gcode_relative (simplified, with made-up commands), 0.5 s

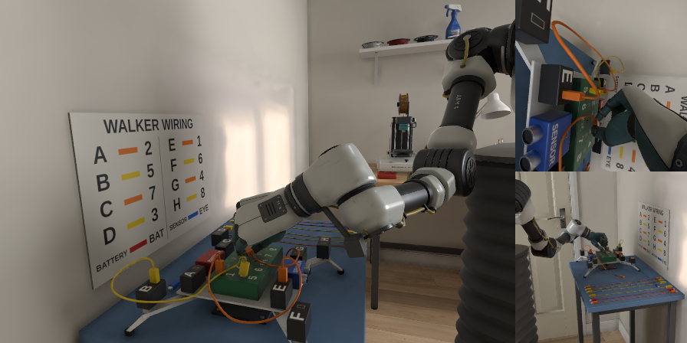R 606 -326 98, -18 -69 -70, 97 -25 0, 3, tips 16 33 125, 16 57 126, 6 45 64, -10 43 57, -22 41 52. Base. Camera 903 97 324, -60 -78 -16, -79 61 -4

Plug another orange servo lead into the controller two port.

G91 G1 X-0.2 Y0.1 Z-0.7 A0.0 B0.0 C0.0 S0.0
M100 (thumb) 0.4 4.6 -2.6
M100 (index) 0.7 -3.3 -2.0
